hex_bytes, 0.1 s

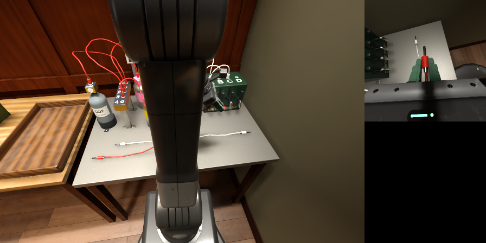R 161 419 506, 63 77 9, 2 10 -99, 14. Base. Head -2 45. Camera 697, 0 71 71, 100 0 0

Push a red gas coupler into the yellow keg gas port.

7CA7A86EC7F7766882FF3800800800800800
